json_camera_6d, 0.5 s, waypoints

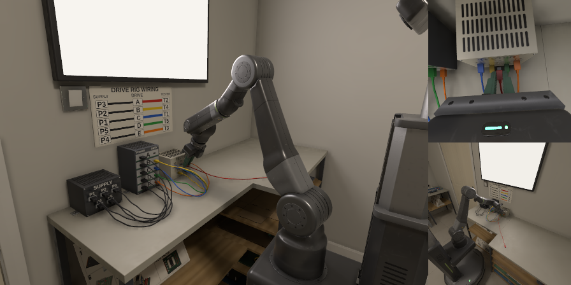R -132 102 1149, -42 76 49, 58 -19 79, 13. Base. Camera 459, 2 -97 -25
{"arm": {"position": [-0.132, 0.102, 1.149], "rotation": [-0.696, -0.620, 0.362, 0.581, -0.191, 0.791], "gripper": 0.013}, "base": [0.000, 0.000, 0.000]}

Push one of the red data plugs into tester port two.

{"arm": {"position": [-0.150, 0.099, 1.161], "rotation": [-0.701, -0.617, 0.357, 0.574, -0.192, 0.796], "gripper": 0.000}, "base": [0.000, 0.000, 0.000]}
